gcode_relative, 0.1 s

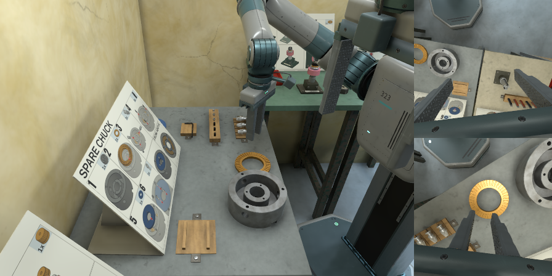R 471 -184 120, 0 -1 -100, 83 55 -1, 34. L 531 219 411, 0 0 -100, 0 100 0, 128. Base. Camera 846 473 648, -25 -76 -59, -95 32 0

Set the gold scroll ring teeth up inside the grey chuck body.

T1 G91 G1 X1.0 Y1.1 Z-10.8 A-0.1 B0.0 C-0.6 S33.6
